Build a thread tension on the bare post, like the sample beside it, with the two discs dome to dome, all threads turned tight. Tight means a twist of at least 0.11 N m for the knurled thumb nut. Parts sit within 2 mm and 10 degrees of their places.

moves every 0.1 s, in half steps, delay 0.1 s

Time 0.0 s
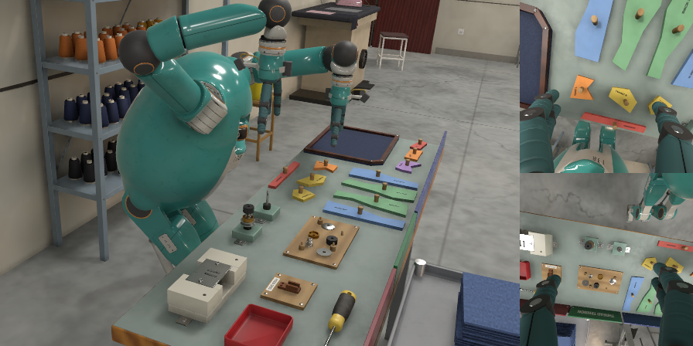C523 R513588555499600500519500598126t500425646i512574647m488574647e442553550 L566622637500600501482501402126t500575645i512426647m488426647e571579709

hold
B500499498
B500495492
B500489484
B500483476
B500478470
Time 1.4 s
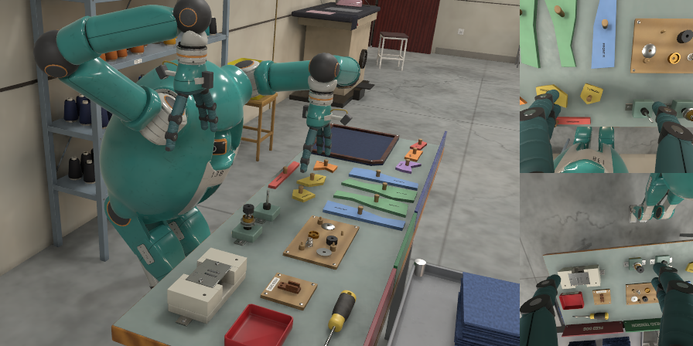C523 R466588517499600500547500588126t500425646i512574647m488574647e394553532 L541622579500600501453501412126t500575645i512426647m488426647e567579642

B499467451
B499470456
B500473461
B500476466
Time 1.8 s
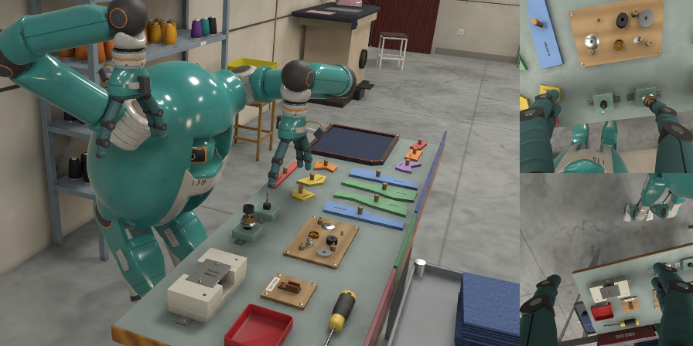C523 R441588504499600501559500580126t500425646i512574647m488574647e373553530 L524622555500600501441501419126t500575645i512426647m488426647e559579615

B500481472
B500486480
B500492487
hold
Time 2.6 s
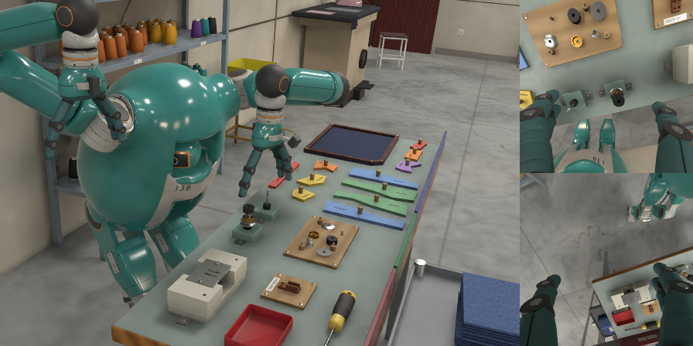C523 R426588499499600501566500575126t500425646i512574647m488574647e363553530 L513622543500600501435501424126t500575645i512426647m488426647e554579602

hold
hold
hold
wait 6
L506500501500502500500t500495500i500505500m500505500
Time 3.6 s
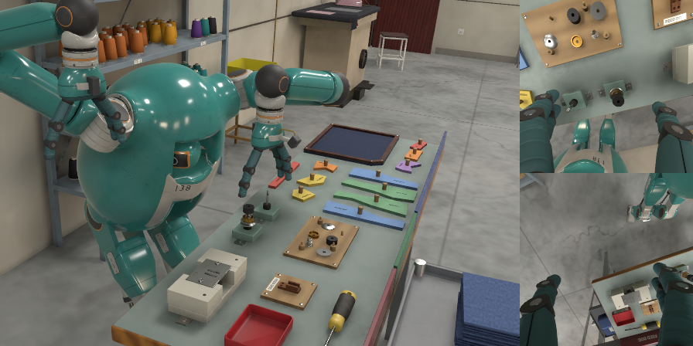C523 R426588499499600501566500575126t500425646i512574647m488574647e362553530 L513622543500600501435501424126t500575645i512426647m488426647e554579602

L512502502500504500500t500488500i500512500m500512500e506488511
L519504506500506500500t500488500i500512500m500512500e509484516
L523506506500508500500t500490500i500511500m500511500e513488519
L531508508500510500500t500493500i500511500m500511500
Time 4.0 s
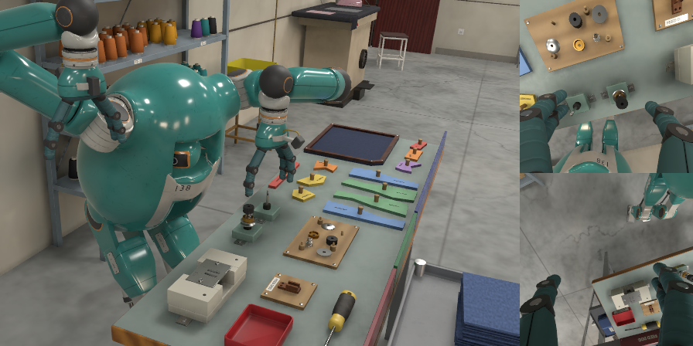C523 R426588499499600501566500575126t500425646i512574647m488574647e363553529 L517623544500600501431501427106t500562646i512439647m488439647e556577605

L537508509500512500500t500495500i500511500m500511500
L546512513500514500500t500495500i500511500m500511500
L550516514500516500500t500494499i500511498m500511498
L552516514500518500500t500492500i500511494m500511494
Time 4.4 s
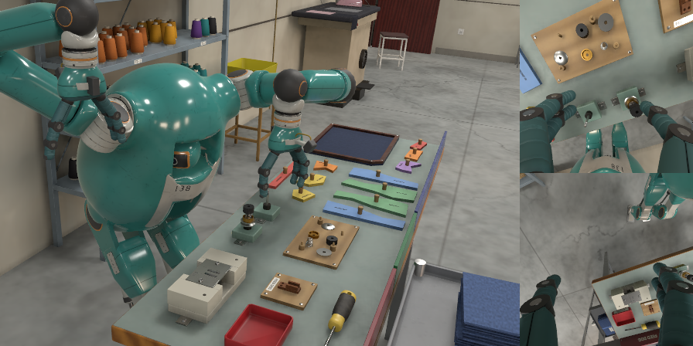C523 R426588499499600501566500575126t500425646i512574647m488574647e363553530 L526625546500600501424501435086t500555646i512452647m488452647e561579610

L552518514500518500500t500492500i500512489m500512489
L552518514498516500500t500491499i500513486m500513486
L552522514500516500500t500491495i500511489m500511489
L552524514500518500500t500491492i500503494m500503494
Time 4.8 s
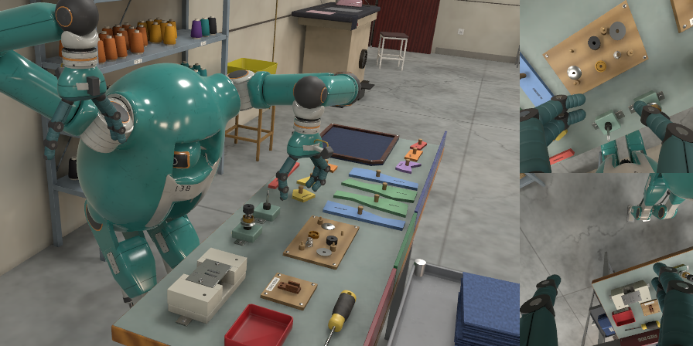C523 R426588499499600501566500575126t500425646i512574647m488574647e363553530 L537629549500600500417500445059t500545644i512469633m488469633e565583617

L551526512500518498500t500491489i500503498m500503498
L549528511500518498500t500488488i500503500m500503500
L545530511500516500500t500490491i500503500m500503500
L539532509498516500500t500496500i500502499m500502499
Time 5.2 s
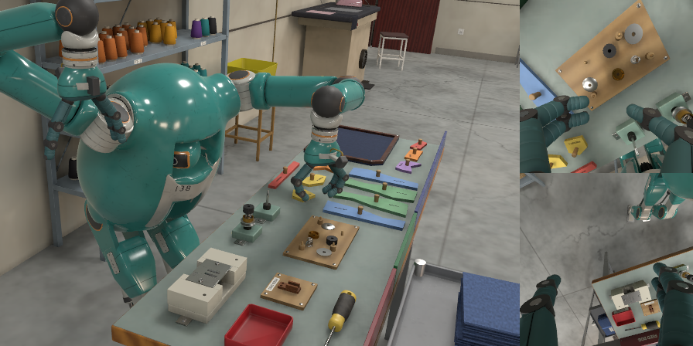C523 R426588499499600501566500575126t500425646i512574647m488574647e363553530 L548635551500600501410500456042t500531631i512472631m488472631e568587622

L533532510498514500500t500498503i500506498m500506498
L525528507500512500500t500502500i500501500m500501500
L519526506500510500500t500499497i500499501m500499501
L512520502500508500500
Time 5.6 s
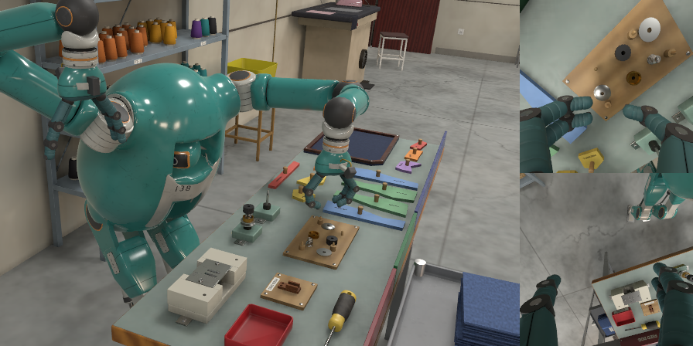C523 R426588499499600501566500575126t500425646i512574647m488574647e363553530 L553641553500600500406500465039t500531631i512474630m488474630e570590625

L508516501t500498498
L502514500500502500500
L500512500
L500506500t500499500
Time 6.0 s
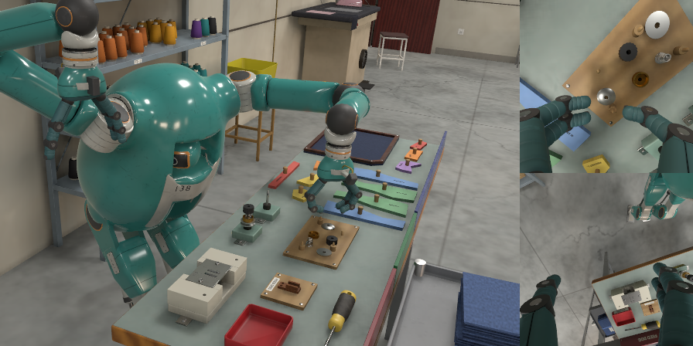C523 R426588499499600501566500575126t500425646i512574647m488574647e363553530 L554644553500600500406500467039t500529629i512473631m488473631e571592626

L500502500
hold
hold
L500506500
L498512502
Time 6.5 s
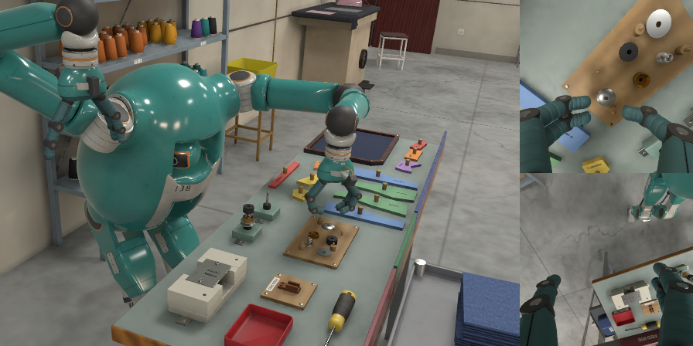C523 R426588499499600501566500575126t500425646i512574647m488574647e363553530 L554645553500600500406500467038t500528629i512473631m488473631e571592626

L498520502
L498526502
L500528500500500498500
L500526500
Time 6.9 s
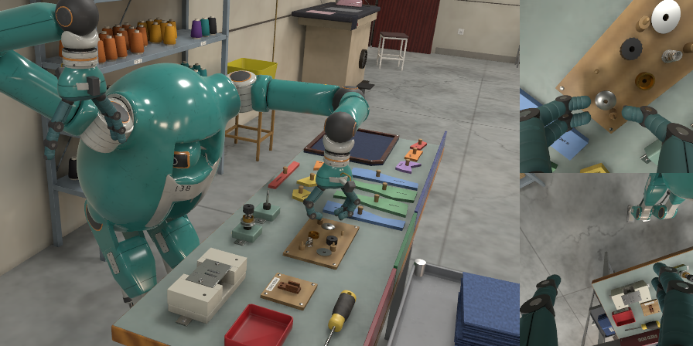C523 R426588499499600501566500575126t500425646i512574647m488574647e363553530 L554650553500600500406500467038t500528629i512473631m488473631e571595626

L500524500
L502520500
L502514500
L500510500
